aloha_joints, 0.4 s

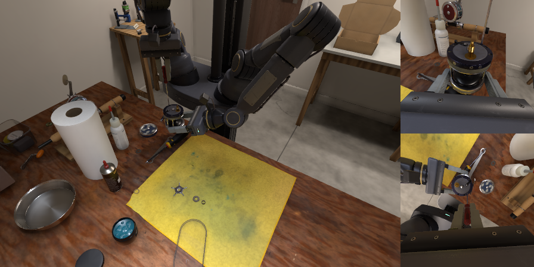R joints -32 36 22 73 -25 89 -164, 405 67 245, 0 1 -100, 64 -77 -1, 11. L joints 42 34 27 125 65 41 27, 412 99 73, 30 -89 -34, -95 -32 0, 69. Torso joints 529. Base. Camera 863 514 594, -60 -41 -69, -56 83 0
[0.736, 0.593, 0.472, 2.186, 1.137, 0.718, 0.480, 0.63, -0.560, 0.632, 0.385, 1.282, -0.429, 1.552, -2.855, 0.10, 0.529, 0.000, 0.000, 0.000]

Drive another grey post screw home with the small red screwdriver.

[0.737, 0.593, 0.472, 2.186, 1.138, 0.720, 0.479, 0.54, -0.641, 0.610, 0.235, 1.299, -0.357, 1.513, -2.152, 0.00, 0.529, 0.000, 0.000, 0.000]
